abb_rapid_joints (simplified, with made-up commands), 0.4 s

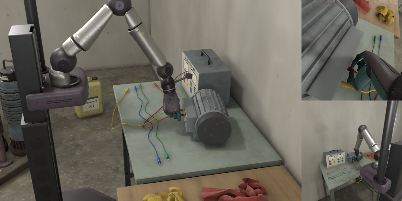R joints 1 48 -10 100 -21 23 116, 561 -110 62, 28 33 -90, -14 -92 -38, 2, tips 17 34 107, 19 56 109, 7 46 61, -10 43 55, -22 42 50. Torso joints 755. Base. Camera 140 -1697 1010, 16 87 -46, 98 -19 -2
MoveAbsJ [1.4,48.5,-9.9,99.6,-20.9,23.2,116.4], v10, fine, tool0;
g_MoveTo 2.2;
Set_thumb [16.6,34.0,106.6];
Set_index [19.4,56.2,109.3];
Set_middle [6.7,46.1,61.1];
Set_ring [-9.8,43.4,54.5];
Set_little [-22.2,42.4,49.6];
Set_torso [755.3];
Set_base [0.0,0.0,0.0];

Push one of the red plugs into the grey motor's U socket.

MoveAbsJ [1.7,46.9,-9.8,100.4,-20.9,23.9,115.8], v20, fine, tool0;
g_MoveTo 27.3;
Set_thumb [16.4,18.0,107.9];
Set_index [17.0,74.4,107.9];
Set_middle [6.7,45.5,68.3];
Set_ring [-9.8,41.1,62.0];
Set_little [-21.1,39.1,55.0];
Set_base [0.2,0.0,0.0];
